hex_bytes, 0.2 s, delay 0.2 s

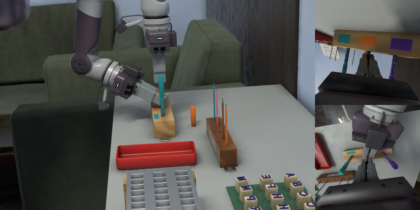R -14 341 1278, 0 100 0, -10 0 99, 8. L -13 398 1277, 86 43 -26, 29 0 96, 9. Base. Camera 466, -2 31 95, 100 6 0

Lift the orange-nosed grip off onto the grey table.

8038007237FF8017E0FFC800800800800800800FFF800800800
